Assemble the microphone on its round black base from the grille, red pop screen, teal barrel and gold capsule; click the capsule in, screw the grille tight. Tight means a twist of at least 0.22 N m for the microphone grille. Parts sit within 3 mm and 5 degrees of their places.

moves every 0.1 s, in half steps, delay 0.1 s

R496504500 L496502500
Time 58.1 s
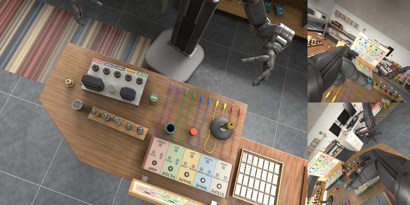C574 R450667381568524431427535441081t513490603i518589604m503590605r489590602l476588586e450696483 L603674329409526468469507595080t513510603i518411604m503411605r489410602l476412586e651720414

hold
Li501500500r500509501l500502501
Lm501500500r500536496l502520506
Li502500500m502500500r502554473l505545497
Lr502543457l506551473
Lr502519463l503531461
Ll501510471
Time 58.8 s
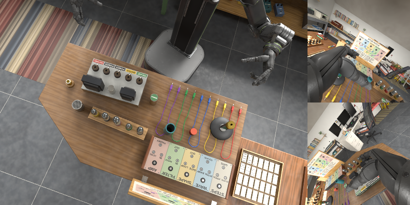C574 R450667381568525431427535441081t513490603i518589604m503590605r489590602l476588586e450696483 L603674329409526468469507595080t513510603i520411604m505411605r491464577l481458582e651720414

Ll501500489
Lr500500495l501500495
R497500499 L496498497
R497490499e499484498 L496488497e502484504
R497474499e499468498 L496472497e502470504
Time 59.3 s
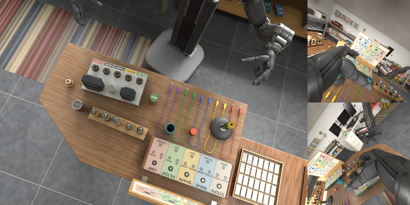C574 R450667381568525431427535441081t513490603i518589604m503590605r489590602l476588586e450696483 L603674329409526468469507595080t513511603i520411604m505411605r492467556l482467551e651720414

R496456500e499452498 L496456500e502454504
R496444500e497442495 L496442500e504444498
R496440500e497438495 L496438500e505442497
R496444497e498440496 L496440500e504442498
R496448497e499442498 L495446498e501444502
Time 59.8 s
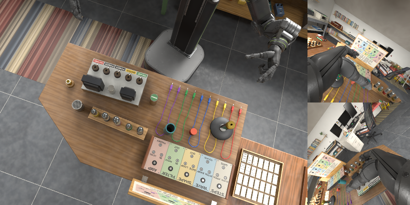C574 R450657381568525431427535441081t513490603i518589604m503590605r489590602l476588586e449687483 L603664329409526468469507595080t513511603i520411604m505411605r492467555l482467550e651712413

R496446500e499442498 L495444498e501444502
R496448500e499442498 L495446498e500444504
R496446500e499442498 L496444500e502444504
R496450500e499444498 L496448500e501446506
R496450500e499444498 L496450500e501446506
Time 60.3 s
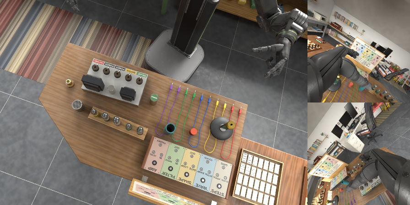C574 R450646381568525431427535441081t513490603i518589604m503590605r489590602l476588586e449676483 L603652329409526468469507595080t513511603i520411604m505411605r492467555l482467550e651700412

R495452498e500446500 L495450498e499448507
R496454497e500444500 L495450498e499446507
R496460497e502448504 L496456497e496448514
R496472500e502458504 L497470499e496460514
R496486500
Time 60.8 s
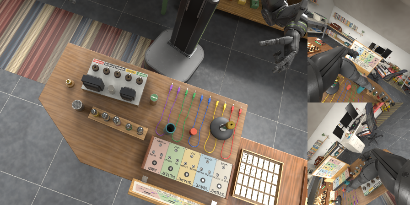C574 R450635381568525431427535441081t513490603i518589604m503590605r489590602l476588586e449665483 L603642329409526468469507595080t513511603i520411604m505411605r492467555l482467550e651689413

hold
hold
hold
L495500498 B502499499
B508494494
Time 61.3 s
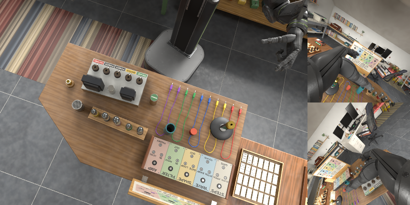C574 R450633381568525431427535441081t513490603i518589604m503590605r489590602l476588586e449662483 L603640329409526468469507595080t513511603i520411604m505411605r492467555l482467550e650687413

B519486487
B530477480
B539470474
B545465469
B550460467
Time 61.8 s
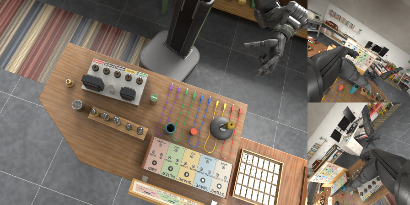C574 R427633384563524427424536446081t513490603i518589604m503590605r489590602l476588586e432662487 L576640322407526474475507597080t513511603i520411604m505411605r492467555l482467550e627687402

B551460465
B548463466
B543467469
B536473475
B527480481
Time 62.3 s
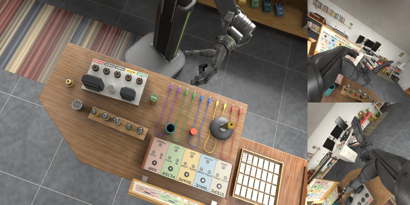C574 R391633393555524420418535454081t513490603i518589604m503590605r489590602l476588586e410662494 L532640316405526484486507599080t513511603i520411604m505411605r492467555l482467550e596687392

B516488489
hold
hold
hold
hold
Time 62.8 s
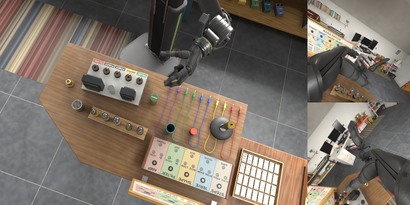C574 R381633397552524418417535457081t513490603i518589604m503590605r489590602l476588586e402662498 L519640315404526488489507599080t513511603i520411604m505411605r492467555l482467550e584687388

hold
hold
hold
hold
hold
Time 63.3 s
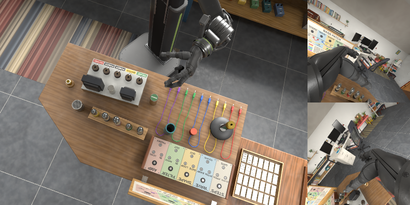C574 R379633397552524418417535457081t513490603i518589604m503590605r489590602l476588586e402662497 L518640314404526488489507599080t513511603i520411604m505411605r492467555l482467550e584687388

hold
hold
hold
hold
L503502501499500498500
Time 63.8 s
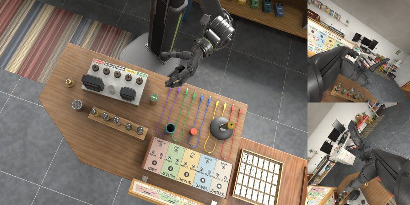C574 R380633397552525418417535457081t513490603i518589604m503590605r489590602l476588586e402662497 L518640314404526488489507599080t513511603i520411604m505411605r492467555l482467550e584687388

L502512495495500491500
L499532482487500475500e503496489
L496562463476502452500e503492485
L498594446463506424500e505490479
L500624434452512401500e508484473
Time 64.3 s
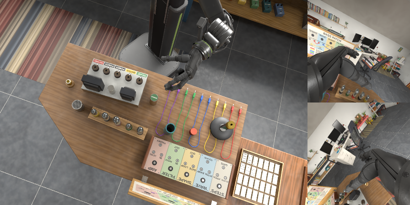C574 R380633397552524418417535457081t513490603i518589604m503590605r489590602l476588586e402662497 L518644312408536486491514599080t513511603i520411604m505411605r492467555l482467550e584686387

L509650429446520381500e510482472
L519664430445528366500e510482469
L529668436448536360500e509480470
L539658447454542361500e509480470
L543638458462544373500e508482473
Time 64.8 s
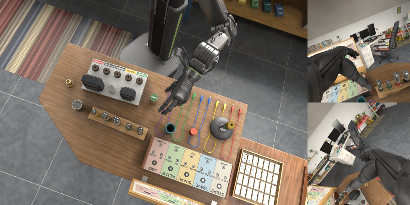C574 R380633397552525418417535457081t513490603i518589604m503590605r489590602l476588586e402662497 L521675297457586473529541586080t513511603i520411604m505411605r492467555l482467550e586683382

L543610470471540393500e506486478
L534576479479530420500e505490484
L522544490487518452500e501492490
Le501496493
hold
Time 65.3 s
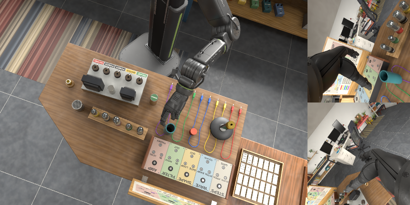C574 R380633397552525418417535457081t513490603i518589604m503590605r489590602l476588586e402662497 L530696290513590458572520566080t513511603i520411604m505411605r492467555l482467550e587681378

hold
hold
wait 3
L502502504
hold
hold
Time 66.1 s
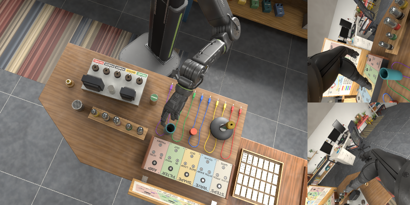C574 R380633397552525418417535457081t513490603i518589604m503590605r489590602l476588586e402662497 L530697290516589458573518565080t513511603i520411604m505411605r492467555l482467550e587680378

hold
L500518504t500497501i500505501m500503500
L499536510t500492501i500508501m500508500
L498562513t500488501m500512500
L498576513500502500500t500494500i500505500m500505500
L501582506t500496500i500505500m500505500
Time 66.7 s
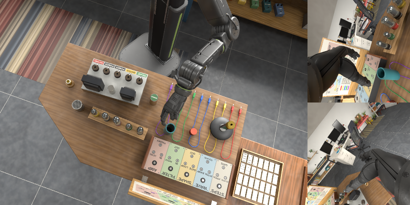C574 R380633397552525418417535457081t513490603i518589604m503590605r489590602l476588586e402662497 L530701291516589458573518565072t513503605i520419605m505418605r492467555l482467550e587682380

L503578501t500496500i500503500m500503500
L504564495t500485501i500507501m500509500r500499498l500500498
L505548493500500500500t500496500i500502500m500502500r500499500l500500499
L503530494t500503500i500499500m500499500r500500501l500500501
Ll500500501
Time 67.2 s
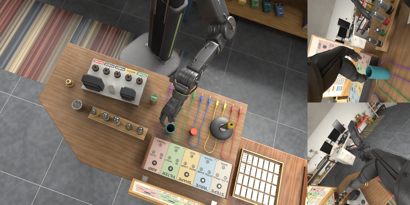C574 R380633397552525418417535457081t513490603i518589604m503590605r489590602l476588586e402662497 L530716290516589458574518565052t513491605i520426606m505427605r492466554l482467549e584685384

hold
hold
hold
L504520491503500501500
L509538479
L510560469504500503500
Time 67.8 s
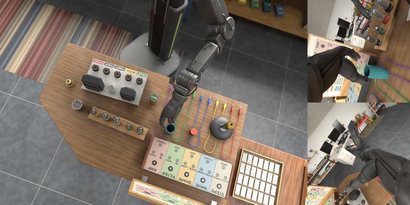C574 R380633397552524418417535457081t513490603i518589604m503590605r489590602l476588586e402662497 L531718289516589458574518565062t513498605i520423606m505424605r492466556l482467550e584685383

L514568467504500503500t500499500i500501500m500503500
L511566471t500497500i500504500m500505500
L511554478m500505500
L507534487t500497500i500504500m500505500
Lt500497500i500504500m500505500
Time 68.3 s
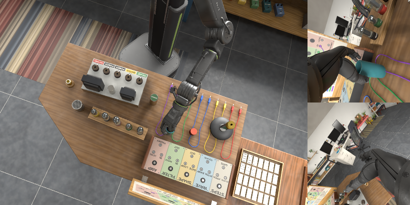C574 R380633397552525418417535457081t513490603i518589604m503590605r489590602l476588586e402662497 L533730283514591460574517565056t513496605i520426606m505428605r492466556l482467550e581686379

L502506499i500504500m500505500
Lt500497500i500504500m500505500
Lt500497500i500504500m500505500
Lt500497500i500504500m500505500
Lt500497500i500505500m500501500
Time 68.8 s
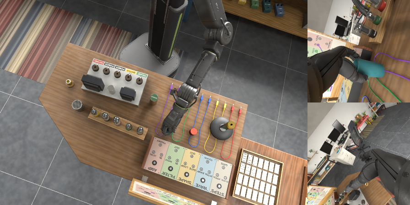C574 R380633397552525418417535457081t513490603i518589604m503590605r489590602l476588586e402662497 L533732282515591460574517565045t513492605i520433606m505436605r492466556l482467550e581686378

Lt500501500i500505500
Li500506500
Lt500497499i500502499m500503499
Lt500488499i500504499m500506499r500500498l500500498
Lt501480498i499506499m500509498l501500498
L501488502t501480498i499507499r500500497
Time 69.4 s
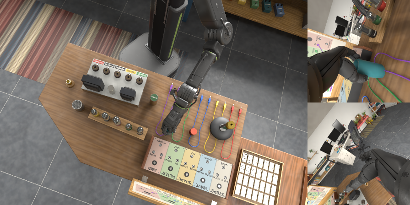C574 R380633397552525418417535457081t513490603i518589604m503590605r489590602l476588586e402662497 L533732282515591460574517565041t513491604i520437605m505437605r492466555l482467549e581686378

L501464502t501480497i499510498m500511497l501500498
L517436502r500500498
L545412503r500500498l500500498
L576402502r500500498l500500498e565444506
L599406502
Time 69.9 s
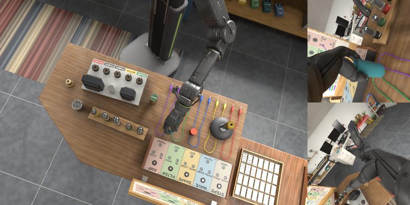C574 R380633397552524418417535457081t513490603i518589604m503590605r489590602l476588586e402662497 L535724282515591460574517565039t513490605i520438605m506438605r492467552l483467547e585683378

L615414501r500500498l500499498
L624422501
L629428502
L632432503t501480497r500499498l500499499
L635438501e532464530
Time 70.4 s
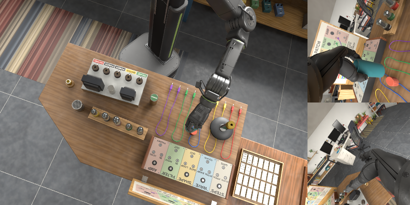C574 R380633397552524418417535457081t513490603i518589604m503590605r489590602l476588586e402662497 L558707283514591460574517565039t513490605i520438605m506438605r492467549l482466544e599669382

L638444502e517486527
L641450503e510492522
L643458503
L639470504t502480497r500499499l500499499
L630490504
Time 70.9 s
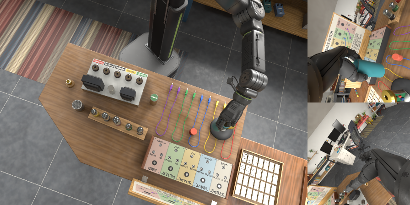C574 R380633397552525418417535457081t513490603i518589604m503590605r489590602l476588586e402662497 L585695283514591460574517565039t513490605i520438605m506438605r492466548l482465543e604664387

L602510503
L565532503499498498500
L531536503
L511526503
hold
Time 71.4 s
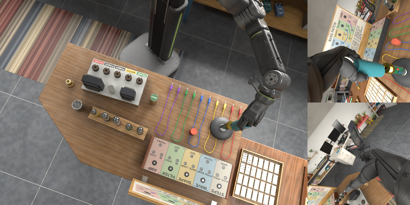C574 R380633396552525418417535457081t513490603i518589604m503590605r489590602l476588586e402662497 L604697283514591460574517565039t514490605i520438605m506438605r492465547l482464542e603664387

hold
hold
hold
Lt500480496r499499500
hold
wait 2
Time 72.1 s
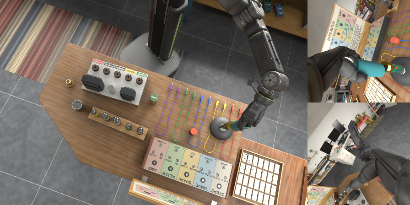C574 R380633396552525418417535457081t513490603i518589604m503590605r489590602l476588586e402662497 L604699283515590460574517566039t514490605i520438605m506438605r491464547l482464542e603665387

L490492508502500499500
L482488512501500497500
L476492515503500496500
L478502514
L485508510
hold
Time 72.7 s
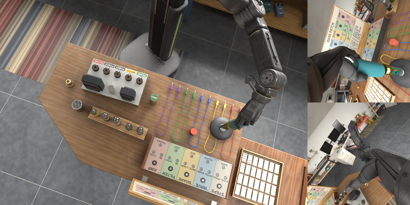C574 R380633397552525418417535457081t513490603i518589604m503590605r489590602l476588586e402662497 L601698285516591461574515566039t514490604i520438605m506438605r491464547l482464542e604664389

hold
L499500503
hold
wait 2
Lt499480497
hold
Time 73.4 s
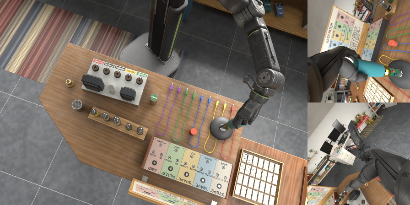C574 R380633397552525418417535457081t513490603i518589604m503590605r489590602l476588586e402662497 L600698285517591461574515566039t514490604i520438605m506438605r491464547l482464542e604664389

hold
hold
hold
L502504504
L502506504
L504510503
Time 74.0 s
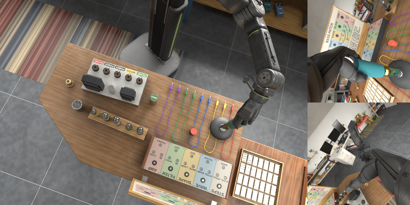C574 R380633397552525418417535457081t513490603i518589604m503590605r489590602l476588586e402662497 L600698285516591461574515566039t513490605i520438605m506438605r491464547l482464542e604664389

L503510501
L501510502
L501510502
L500512504
L500512504
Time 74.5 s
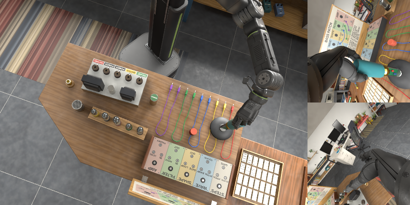C574 R380633396552525418417535457081t513490603i518589604m503590605r489590602l476588586e402662497 L600700285516591461574515566039t513490605i520438605m506438605r491464547l482464542e603665389

L500512504t502480497i499508499
L501512502
L501512502
L501510502
hold
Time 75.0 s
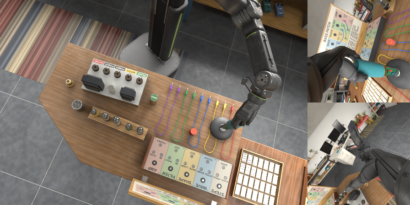C574 R380633397552525418417535457081t513490603i518589604m503590605r489590602l476588586e402662497 L600703285516591461574515566040t514490605i520438606m506438605r491464547l482464542e602666389

hold
hold
L499516503
L501532502
L501554502
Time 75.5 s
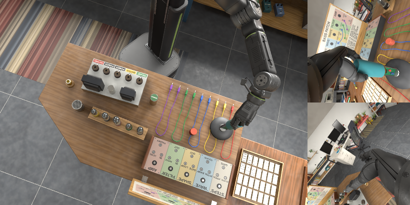C574 R380633397552525418417535457081t513490603i518589604m503590605r489590602l476588586e402662497 L600705285516591461574515566040t514490605i520438606m506438605r491464547l482464542e602667389

L501566502
L501574502
L499574503
L499566503
L500556504
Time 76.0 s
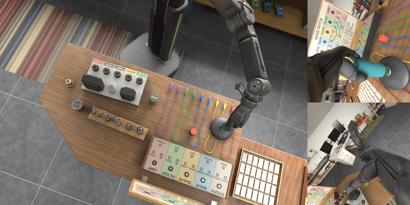C574 R380633397552525418417535457081t513490603i518589604m503590605r489590602l476588586e402662497 L600718285516591461574515566040t514490605i520438606m506438605r491464547l482464542e598672387

L502542504
L501530502
L501520502
L501516502t499485498i499507499m500508498
L501510502t500495500i500502500m500503500
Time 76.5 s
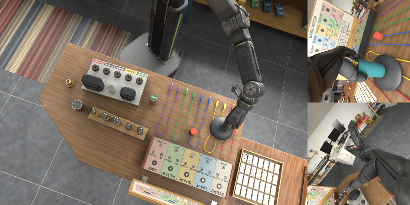C574 R380633397552525418417535457081t513490603i518589604m503590605r489590602l476588586e402662497 L600726285516591461574515566040t514490605i520438606m506438605r491464547l482464542e595675386

L501502502t500501500i500499500m500499500
Lt500501500i500499500m500499500
Lt500501500i500498500m500498500
Lt500502500i500497500m500498500
Lt500505500i500493500m500493500r500501501l500501501
Lt499507500i500489500m500489500l501503502
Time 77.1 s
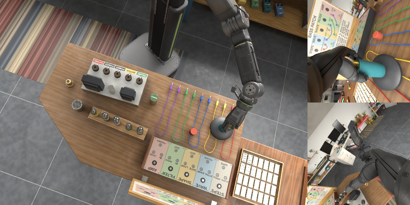C574 R380633397552525418417535457081t513490603i518589604m503590605r489590602l476588586e402662497 L600726285516591461574515566045t514493605i520435606m506435606r491464547l482464542e595676386

Lt499504500r500501505l500501503
Lt499500500r500501504l501501503
L501500502l500501505
L501496502i499500500r500500502
L501482502e515488506
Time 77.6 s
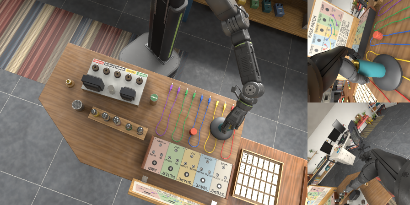C574 R380633397552525418417535457081t513490603i518589604m503590605r489590602l476588586e402662497 L600726285516591461574515566060t513497605i520425606m506425606r491466552l482467548e595676386

L499458503r500500502e522478511
L491432500498502501500t500496500i500504500m500505500r500500503l501500501e530468513
L472410495498504501500t500490500i500509500
L443406488500506500500i500509500m500505500
L412416480499508498500t500497500i500503500m500506500
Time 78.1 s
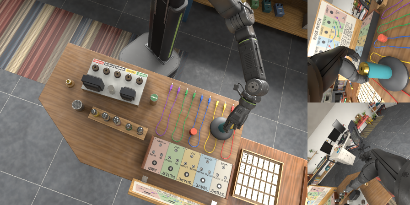C574 R380633397552525418417535457081t513490603i518589604m503590605r489590602l476588586e402662497 L599717285516591461574515565052t513493605i520429606m506428606r491466555l482468550e599671388

L386432476499510498500m500501500
L371448477500510500500t500495499i500503499m500504499r500500499
L363456479500510500500t500499500i500502500r500501500
L360464486500510500500t500496499i500503499m500504499
L360468490498510501500t500501500i500499500m500501500
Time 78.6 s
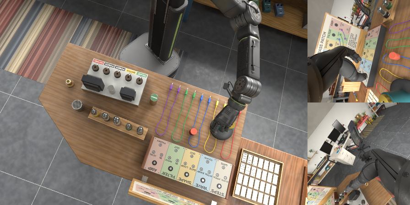C574 R380633396552525418417535457081t513490603i518589604m503590605r489590602l476588586e402662497 L577703280515590460578514561039t513487604i520435605m506434605r491466555l482468550e601666383

L358472496498510501500i500499500
L357476501498510501500t500501500
L357478505500510500500m500499500r500499500
L357480510500510500500
L357482514500510500500
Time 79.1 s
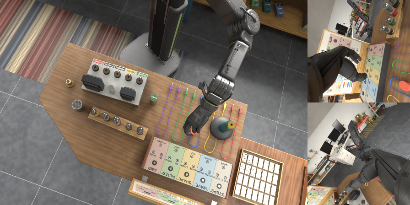C574 R380633397552525418417535457081t513490603i518589604m503590605r489590602l476588586e402662497 L548697278513590459582514556040t513487604i520434605m506435605r491467555l482468550e597666373

L358486519500510500500
L358488523498510501500
L359490530498510501500
L361492533500510500500
L361494538500510500500
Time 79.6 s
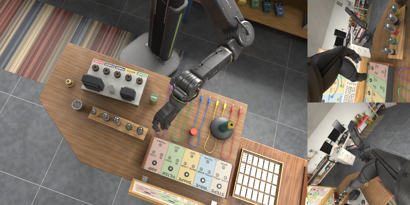C574 R380633397552525418417535458081t513490603i518589604m503590605r489590602l476588586e402662497 L519694281511590458585513550040t513487604i520434605m506434605r491466555l482468550e589665361

L361496542500510500500
L362498548500510500500
L364500552501510502500
L365502558501510502500
L367504561500510500500
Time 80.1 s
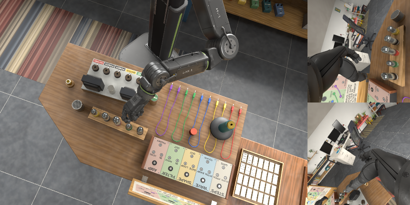C574 R380633397552525418417535458081t513490603i518589604m503590605r489590602l476588586e402662497 L490693289510590457588512545040t513487604i520434605m506434605r491466555l482468550e573670350

L367506566498510501500
L369508569498510501500
L372512575500510500500
L377514579500510500500
L380518582500512500500
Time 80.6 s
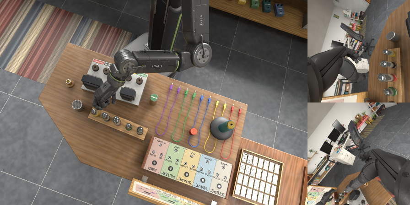C574 R380633397552525418417535458081t513490603i518589604m503590605r489590602l476588586e402662497 L463695302507590457591512540040t513487604i520434605m506434605r491466555l482468550e551679349

L384522584500510500500
L387526589500510500500
L391528592500510500500
L394532594498510501500
L400538596498510501500
